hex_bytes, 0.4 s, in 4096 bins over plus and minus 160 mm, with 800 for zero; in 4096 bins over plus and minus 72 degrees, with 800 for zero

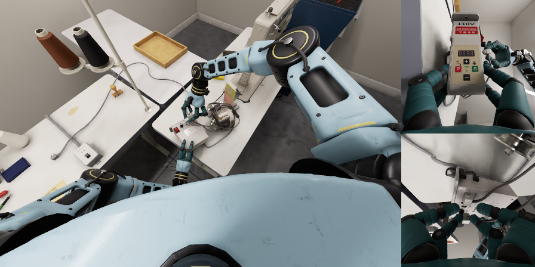R -46 582 363, -25 91 -34, 77 -3 -64, 24, tips 19 -20 109, 19 20 109, -19 10 132, -19 -17 134. L -60 647 242, 18 -6 98, 2 -100 -6, 49, tips 19 29 130, 19 -36 131, -19 -36 131, -19 29 130. Base. Head -12 65. Camera 715, 0 90 43, 100 0 0

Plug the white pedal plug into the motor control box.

81D7F78497EE802826C9A800800800800800800800800800800800800800800800800800800B31800800800800800800800800800800800800800800800800800
